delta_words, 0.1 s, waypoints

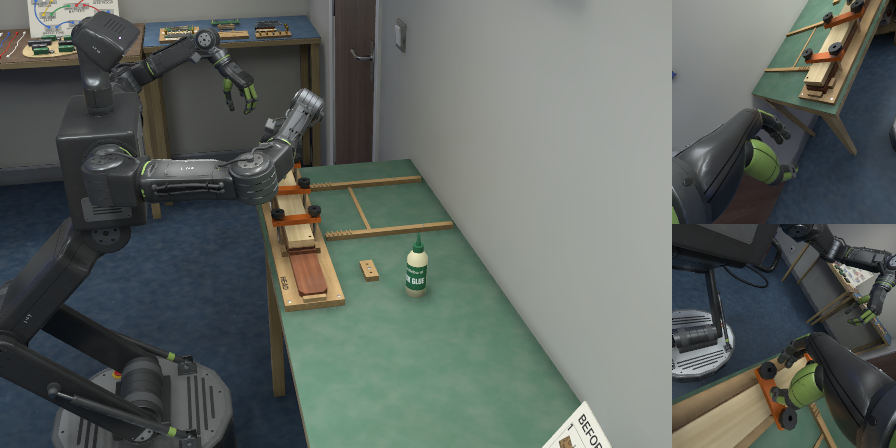R -156 779 1687, 0 100 0, -73 0 68, 38, tips 15 20 125, 23 73 125, 6 73 125, -10 40 66, -21 39 59. L -295 764 2106, 0 100 0, -92 0 40, 37, tips 15 -21 124, 23 -73 125, 6 -73 125, -10 -40 66, -22 -39 60. Base. Camera 916, 0 48 87, 100 0 0

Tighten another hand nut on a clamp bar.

R left 10 down 1 near 2 ccw 32 close 1i501500500m500500500r500500499l499500500 L down 1 tipaway 0 close 1t500500500i500500500m500500500r500500500l500500500 B500501500
